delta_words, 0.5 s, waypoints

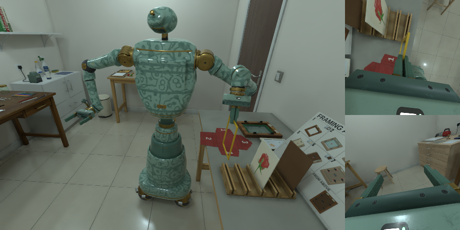R -617 503 894, -32 7 -95, -95 1 32, 110. L 287 350 649, -8 94 -34, -100 -6 8, 4. Base. Camera 573, 1 45 90, 100 -2 0

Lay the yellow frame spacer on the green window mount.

R right 0 L right 147 down 6 away 142 tipnear 1 cw 5 tipright 10 close 4
